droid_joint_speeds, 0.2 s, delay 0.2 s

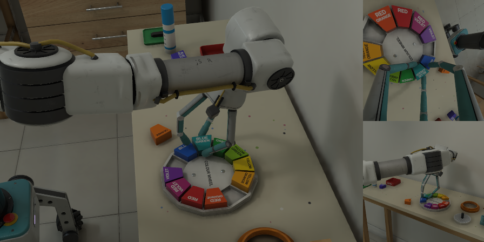R joints 108 46 -111 58 -63 96 75, 613 -316 819, -32 19 -93, -37 88 30, 38, tips 0 -27 199, 19 11 198, -23 14 199. Torso joints 219. Camera 459 -1030 1513, 13 75 -65, 97 -22 -6

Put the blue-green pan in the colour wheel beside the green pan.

[0.12, -0.22, -0.21, 0.05, -0.19, 0.02, 0.30, 0.87, 0.000, 0.000, 0.000, 0.000, 0.000, 0.000, 0.000, 0.000, 0.000, -0.001]
